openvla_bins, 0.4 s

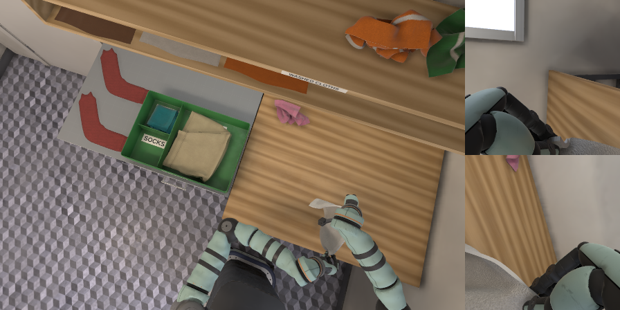R 415 192 945, 40 49 78, 32 -87 38, 0, tips 12 29 106, 18 42 105, 4 42 106. L 362 378 1016, 35 -33 88, -83 -55 12, 0, tips 11 -32 105, 18 -39 104, 3 -42 106. Base. Camera 2073, 0 -21 -98

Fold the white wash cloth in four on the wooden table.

136 129 150 143 100 133 1 128 128 128 128 128 128 128 128 128 129 134 103 105 109 104 0 128 128 128 128 128 128 128 128 128 128 128 128
